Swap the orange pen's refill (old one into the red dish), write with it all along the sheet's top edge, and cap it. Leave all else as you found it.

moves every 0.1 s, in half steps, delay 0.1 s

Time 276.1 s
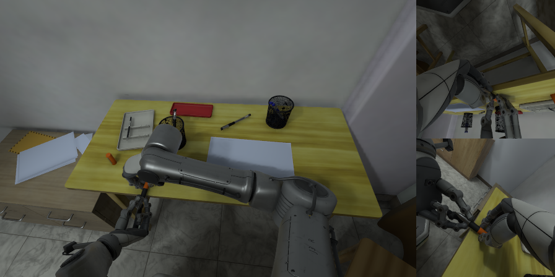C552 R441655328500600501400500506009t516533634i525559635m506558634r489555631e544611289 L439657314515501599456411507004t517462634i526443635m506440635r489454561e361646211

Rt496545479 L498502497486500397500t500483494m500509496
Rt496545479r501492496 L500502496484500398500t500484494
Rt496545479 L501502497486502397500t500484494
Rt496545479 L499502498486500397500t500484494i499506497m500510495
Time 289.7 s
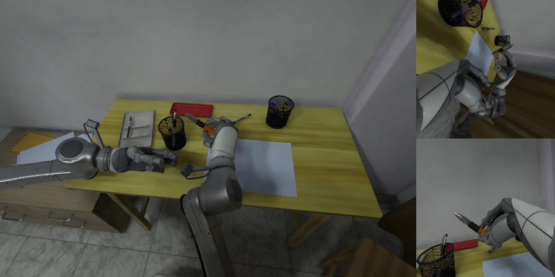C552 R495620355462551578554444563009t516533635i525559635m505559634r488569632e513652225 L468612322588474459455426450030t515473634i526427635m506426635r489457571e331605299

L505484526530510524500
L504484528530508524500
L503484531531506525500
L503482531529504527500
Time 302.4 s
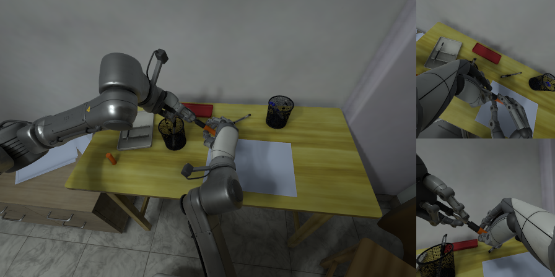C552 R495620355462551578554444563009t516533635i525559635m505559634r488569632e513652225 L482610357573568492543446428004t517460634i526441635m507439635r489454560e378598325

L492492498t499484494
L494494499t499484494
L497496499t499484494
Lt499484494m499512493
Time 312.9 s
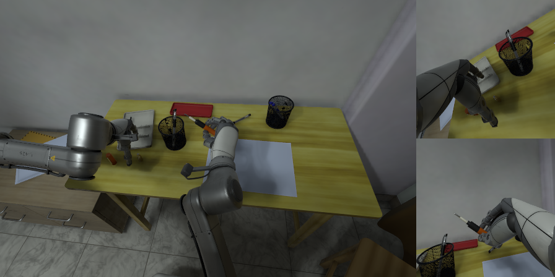C552 R495620355462551578554444563009t516533635i525559635m505559634r488569632e513652225 L432638353501600500510500401073t509510633i517388634m506453581r489457571e345589319

L510486501499500503500t501492501i499511501
L523472502498500504500t502490500i500512500
L539456506495502503500t502490500i500510500
L553440509493504504500t502491500i500510500
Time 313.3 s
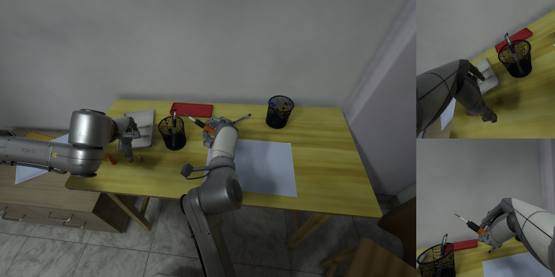C552 R495620355462551578554444563009t516533635i525559635m505559634r488569632e513652225 L434635353499600499510500401059t510502634i516400635m506453580r489457571e348588321

L564426511492504505500t502490500i500510500e570452546
L569420511490504506500t502490500i500511500e576418551
L571418511491504508500t502490500i500510500e573382551
L570418512493504507500t502490500i500511500e574370541
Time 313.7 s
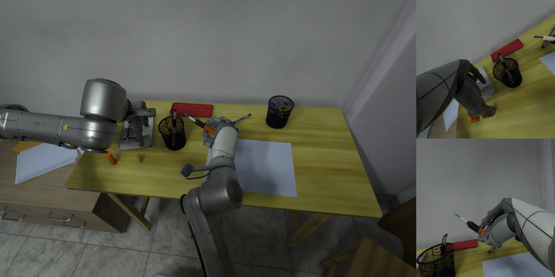C552 R495620355462551578554444563009t516533635i525559635m505559634r488569632e513652225 L446620356495600493507494400040t512489634i516413635m506453580r489457571e362577330

L568416513492504505500t502491500i500511500e572390527
Re502504503 L567418512491504504500t501492500i500505500e573396517
L569420511492504505500t501493500i500504500e575410509
L568430509492504505500t500499500i500501500
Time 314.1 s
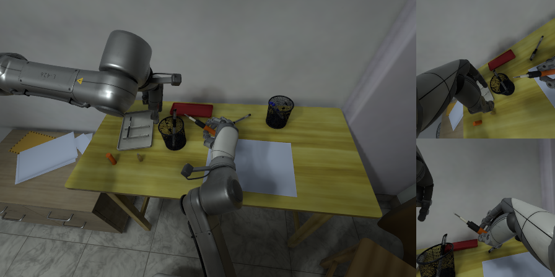C552 R495620355462551578554444563009t516533635i525559635m505559634r488569632e513652224 L461604358490599487505487401022t514478634i517425635m506453580r489457571e378552336

L564450507493504504500t500493499i501512498m500500499r500500499
L557476504497502502500t500501500i500501500m500499500r500499500e560466497
L551504498t500498500i499500500e554474496
L546520494t500494499i500504499e550494496
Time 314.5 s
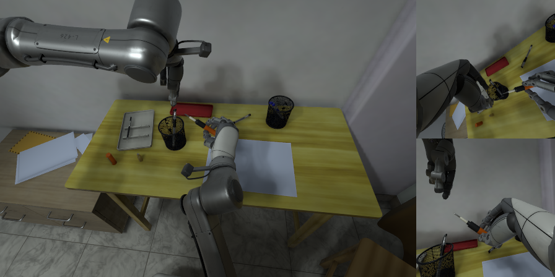C552 R495620355462551578554444563009t516533635i525559635m505559634r488569632e513652225 L475593360486597482503482402014t515472634i517432635m507453580r489457571e393541337

L542526495t502478494i503521493m500500497r500500497
L531524497t500500501i500498501m500501500r500501500
L519516497t499506502
L509508496m500500502
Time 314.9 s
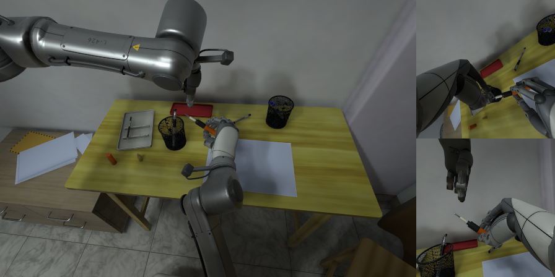C552 R496620355462551578554444563009t516533635i525559635m505559634r488569632e513652225 L484598359486597482503482402000t517460631i518441632m507453578r489456570e402541336

hold
Li499499500
hold
hold
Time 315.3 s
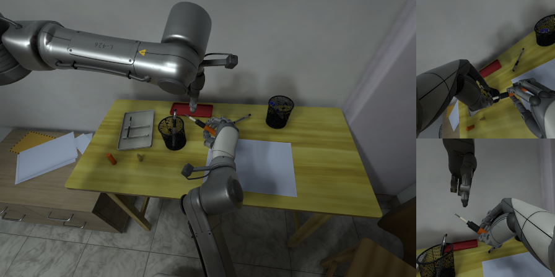C552 R495620355462550578554444563009t516533635i525559635m505559634r488569632e513652225 L486599359486597482503483402014t515470634i516428636m507453581r489457571e403542336

hold
hold
L496498498
hold
L498500497
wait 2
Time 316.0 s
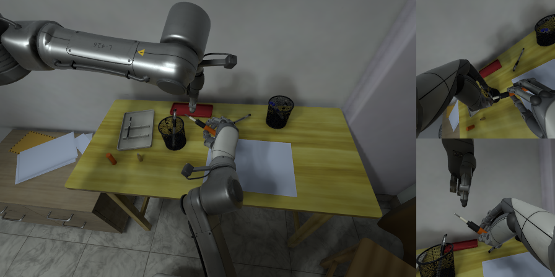C552 R495620355462551578554444563009t516533635i525559635m505559634r488569632e513652225 L485599359486597482503483402014t515471634i516428636m507453581r489457571e403542336

L498500497t500498500i500502500
L498502497t501495500i500505500
L497508495t501489497i502511497m500500499r500499499
L497514495501500502500t500499500i500502500m500500499r500499500
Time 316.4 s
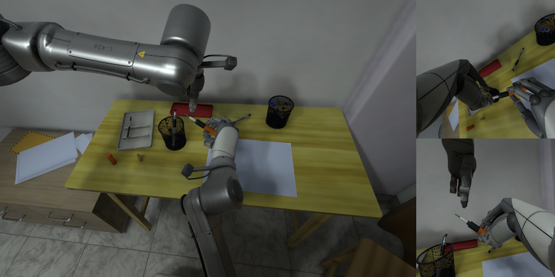C552 R495620355462550578554444563009t516533635i525559635m505559634r488569632e513652225 L485600359486597482503483402009t516467634i516432636m507453580r489457571e403542336

L497520492502498503500t499500500i500501500
L497522492t501488497i502513496m500500498r500500499
L495520492503498501500t500501500i500499500m500500501r500501500
L493520493t499503501m500500501
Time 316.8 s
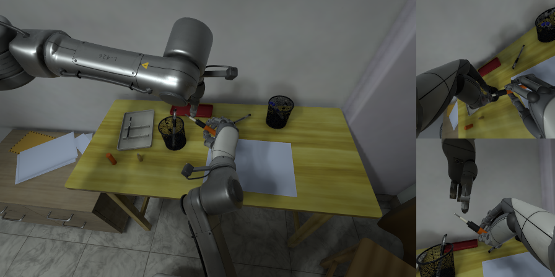C552 R496620355462551578554444563009t516533635i525559635m505559634r488569632e513652225 L485605358485597483505484401000t517459632i518442633m507453579r489456570e404545336

L493520493r500500501
L494516494i499497501
L495510496
L495506496
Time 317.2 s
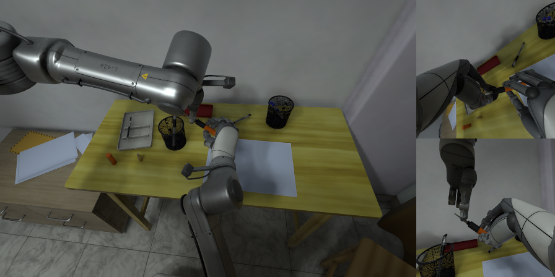C552 R495620355462551578554444563009t516533635i525559635m505559634r488569632e513652225 L484609357485597484505484401006t516465634i517434635m507453580r489457571e403547336

hold
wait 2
Lt500497500i500504500
Lt501495500i501505500
L499498498501500502500i501506500
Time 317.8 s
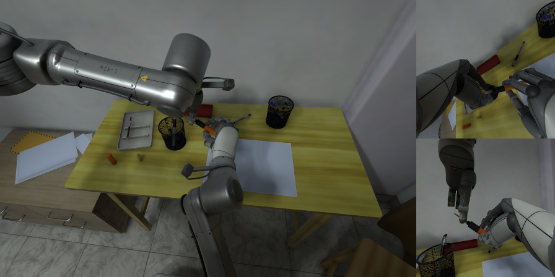C552 R495620355462551578554444563009t516533635i525559635m505559634r488569632e513652225 L483609357485597484505484401005t516465634i517434636m507453580r489456571e402548336

Lt501496500i501506500
L499498498t500497500i500506500
Lt501496500i500501499
Lt500496498i501507497r500500499
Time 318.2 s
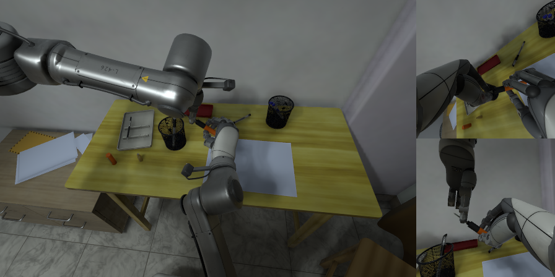C552 R495620355462550578554444563009t516533635i525559635m505559634r488569632e513652225 L483609357484597484505485401000t517460634i517440637m507453580r489456571e403548336

Lt501490496i502512495m500500497r500500497
Lt501485494i503517493r500500497
Lt501485495m500500496r500500497
Lt501486495i503515494m500500497r500500497
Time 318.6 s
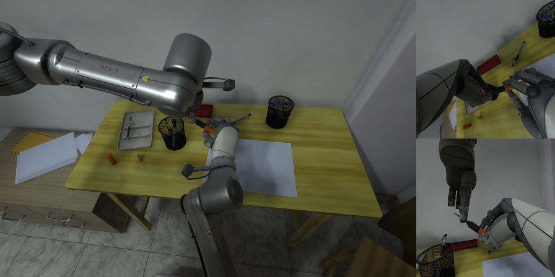C552 R495620355462550578554444563009t516533635i525559635m505559634r488569632e513652225 L483609357484597484505485401000t517459634i518442635m507453578r489456569e403548336

Lt501486495m500500497r500500497
Lt501486495m500500497r500500497
Lt501486495m500500497r500499497
Lt501486495m500500497r500499497
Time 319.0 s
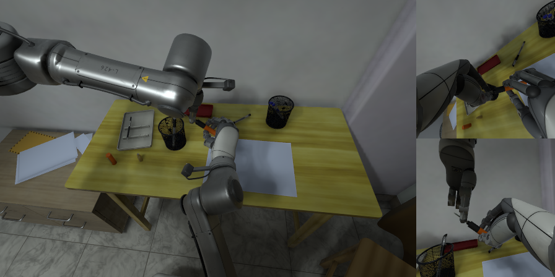C552 R495620355462550578554444563009t516533635i525559635m505559634r488569632e513652225 L483609357484597484505485401000t517459634i519442635m507453574r489456565e403548336

Lt501486495m500500497r500499497
Lt501486495m500500497r500499498
Lt501486495m500499497r500499498
Lt501486495r500498499
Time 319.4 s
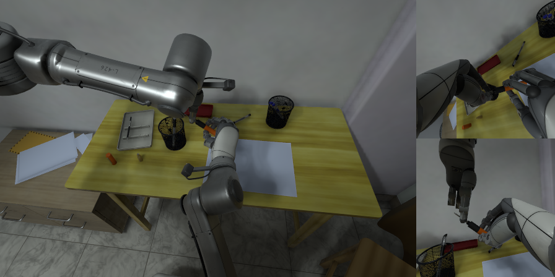C552 R495620355462550578554444563009t516533635i525559635m505559634r488569632e513652225 L483609357484597484505485401000t517459634i519442635m507452570r489455561e403548336

Lt501486495
L496496498t501486495
L492492498
L486486500
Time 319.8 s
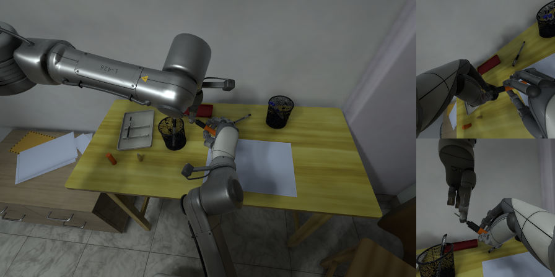C552 R496620355462550578554444563009t516533635i525559635m505559634r488569632e513652225 L483609357484597484505485401000t517459634i519442635m507451568r489453560e403548336

L477478501
L469470501
L462464500e465474501
L461460502
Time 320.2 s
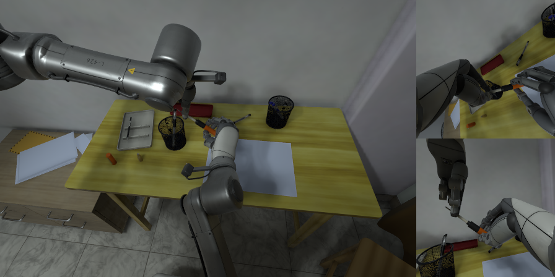C552 R495620355462550578554444563009t516533635i525559635m505559634r488569632e513652225 L478604357484597484505485401000t517459634i519442635m507451568r489453560e398546337

L461460502
L461462502498498501500
L461462502
L463462502
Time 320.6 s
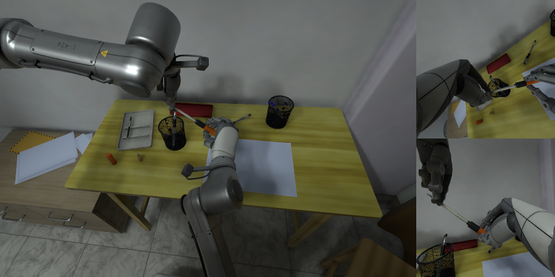C552 R495620355462550578554444563009t516533635i525559635m505559634r488569632e513652224 L470596358484597484506485401000t517459634i519442635m507451568r489453560e390540337

L468466502
L474474500
L483482499
L492490498
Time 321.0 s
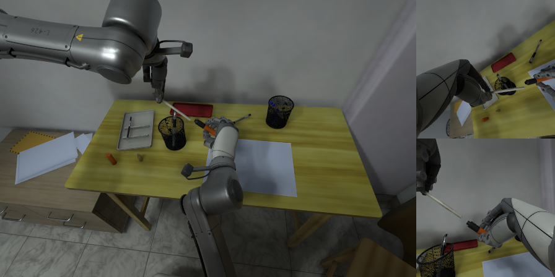C552 R495620355462550578554444563009t516533635i525559635m505559634r488569632e513652225 L463590358484597484506485401000t517459634i519442635m507451568r489453560e383536336

L497496499
L499498498
hold
hold
L499504506502500496500
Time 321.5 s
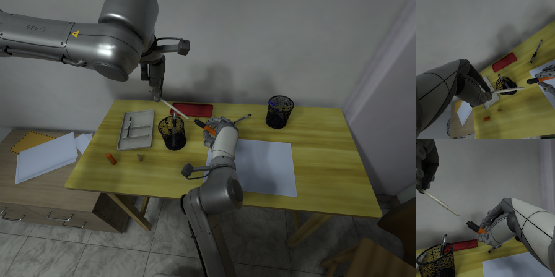C552 R495620355462551578554444563009t516533635i525559635m505559634r488569632e513652225 L463589359484597484506484401000t517459634i519442635m507451568r489453560e382536336

L499512517503502493500
L498526534503504486500
L498538549504504481500t503485495i501514495
L497550562505504475500e457550499
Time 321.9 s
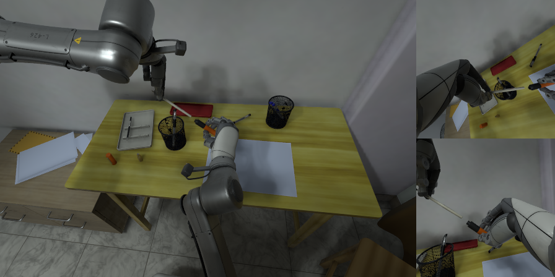C552 R495620355462550578554444563009t516533635i525559635m505559634r488569632e513652225 L463594364491598485503486401000t517459634i519442635m507451568r489453560e380539336

L497556573507504470500e453558497
L497560576507506470500
L497560576507506470500
L497560576507506467500
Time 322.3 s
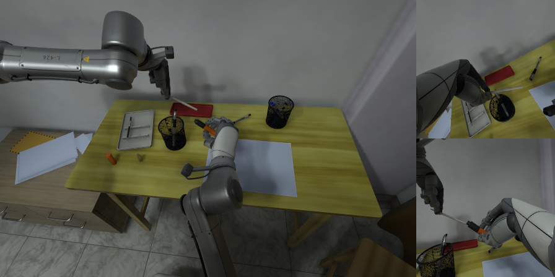C552 R495620355462551578554444563009t516533635i525559635m505559634r488569632e513652225 L464606380510599489497489401000t517458634i518442636m507452568r489453560e372550336

L497562576507506467500
L497562576506506468500e484568489
L498562578506506468500e494562490
L498560578506504468500
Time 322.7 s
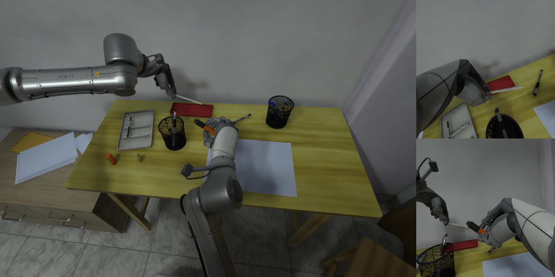C552 R495620355462551578554444563009t516533635i525559635m505559634r488569632e513652225 L464619397531594490490493401000t517458634i518442636m507452568r489453560e366565334

L498560575506504468500
L498554568505504471500
L499548558505504475500
L498534542504502481500
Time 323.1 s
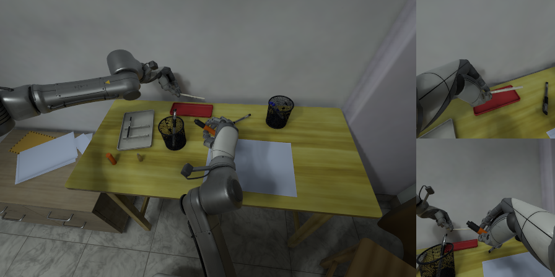C552 R495620355462551578554444563009t516533635i525559635m505559634r488569632e513652225 L465631412550586490485498401000t517458634i518441636m507452568r489453560e369576332

L500518526504500488500
L500506512
hold
L501498497
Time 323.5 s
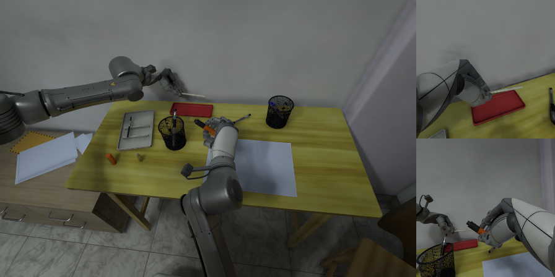C552 R495620355462551578554444563009t516533635i525559635m505559634r488569632e513652225 L465635418556582491484500401000t517458634i518442636m507452568r489453560e372581332

hold
hold
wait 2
L502496496
hold
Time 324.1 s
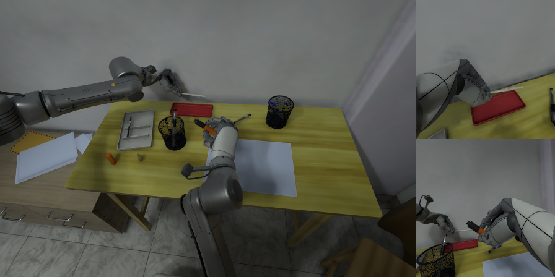C552 R495620355462551578554444563009t516533635i525559635m505559634r488569632e513652225 L465635418556582492484501401000t517458634i518442636m507452568r489453560e372581331

hold
hold
L501504497
L501512497
L501528494499500503500
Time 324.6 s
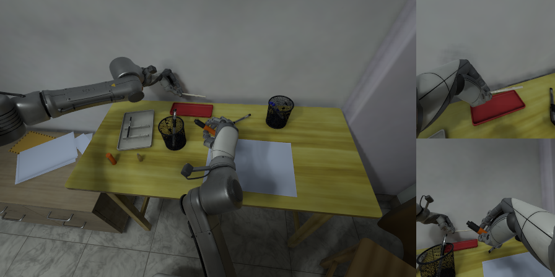C552 R495620355462551578554444563009t516533635i525559635m505559634r488569632e513652225 L465636417556582492484501401000t517458634i518442636m507452568r489453560e373581331

L502538492500500507500e518514498
L502546492500498507500e519516497
L500546493502498506500
L500542496
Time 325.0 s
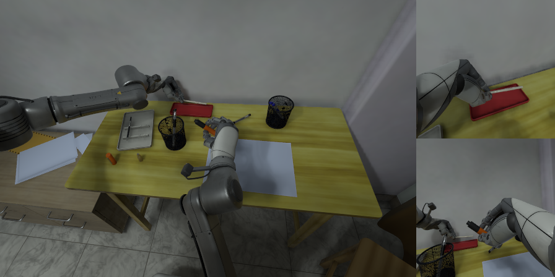C552 R495620355462551578554444563009t516533635i525559635m505559634r488569632e513652225 L465645417553584492485500401000t517458634i518442636m507452568r489453560e375584331

L500534496501500502500
L500526496501500502500
L501520494
L501514497
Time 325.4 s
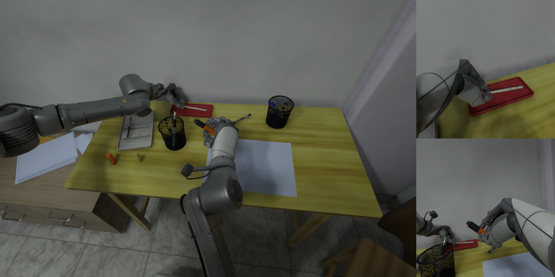C552 R495620355462551578554444563009t516533635i525559635m505559634r488569632e513652225 L465652416551585492485500401000t517458634i518442636m507452568r489453560e378589330

L499506498
hold
hold
L501498497
hold
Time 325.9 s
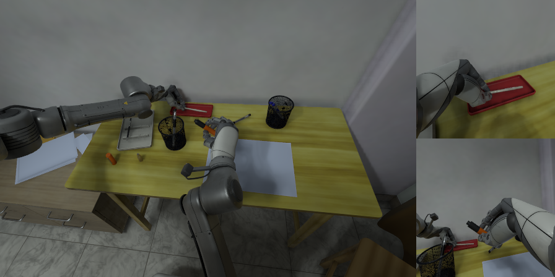C552 R495620355462551578554444563009t516533635i525559635m505559634r488569632e513652225 L465654416551585492485500401000t517458634i518442636m507452568r489453560e379590329

Lt502490497i502512496
Lt501497499i501504499
Lt500500499i500499500
Lt500500499
Lt500501500i500499500
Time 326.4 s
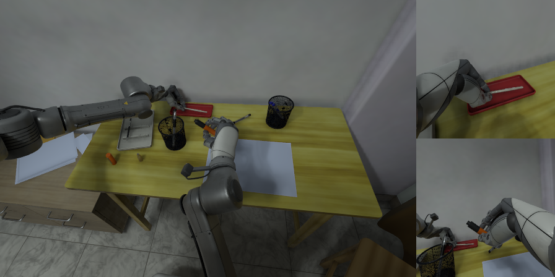C552 R495620355462551578554444563009t516533635i525559635m505559634r488569632e513652225 L465654416551585492485500401000t517460634i518440636m507451568r489453560e379590329

hold
Lt499503500i499497499
Lt499506500i499492499m500501503r500501503
Lt499507500m500502505r500503507
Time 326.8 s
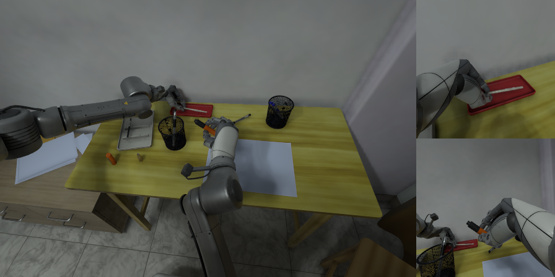C552 R495620355462551578554444563009t516533635i525559635m505559634r488569632e513652225 L465654416551585492485500401001t516462634i517439635m507452568r489453560e379590329

Lt499504500m500501508r500503507
Lm500500505r500502506
Lm500500503r500501504
Lm500500502r500500503
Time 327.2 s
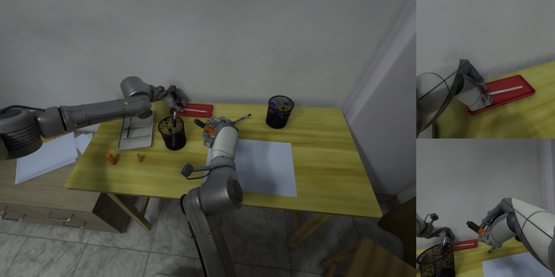C552 R495620355462551578554444563009t516533635i525559635m505559634r488569632e513652225 L465654416551585492485500401009t516468634i517431635m507453576r489457569e379590329

Lm500500502
Lm500500502
Lm500500502e508516495
Lm500500502e513534487
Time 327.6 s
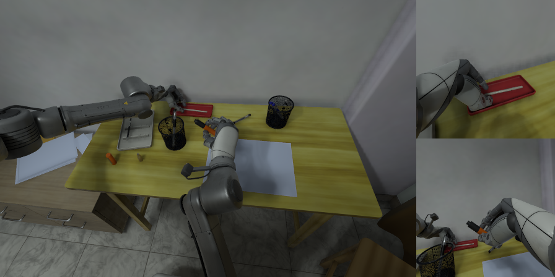C552 R495620355462551578554444563009t516533635i525559635m505559634r488569632e513652225 L465654416551585492485500401009t516468634i517431635m507453578r489456571e379590329

Le517544482
Le520546480
Le525546479
Le529544479
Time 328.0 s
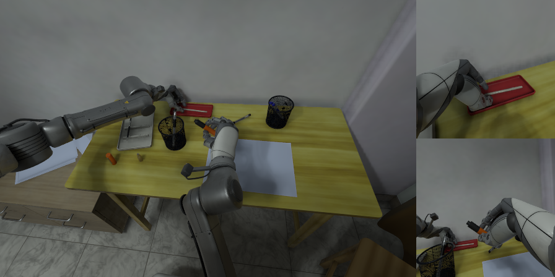C552 R495620355462551578554444563009t516533635i525559635m505559634r488569632e513652225 L465654416551585492485500401009t516468634i517431635m507453579r489456571e381598326

L501498497e530536481
L501492497e520518490
L501482497e507502500
L501468497
